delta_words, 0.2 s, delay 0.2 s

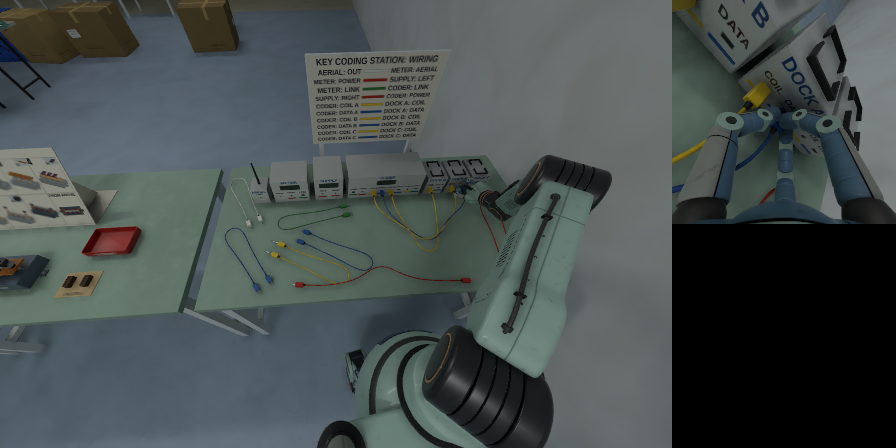R 545 714 667, -5 54 84, 88 -38 30, 4, tips 0 -13 145, 1 1 139, -12 10 145. Base. Head -11 56. Camera 767, 0 83 56, 100 0 0

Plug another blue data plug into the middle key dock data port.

R near 3 tipaway 0 open 6t500519489i488492490m524483482 B500500500
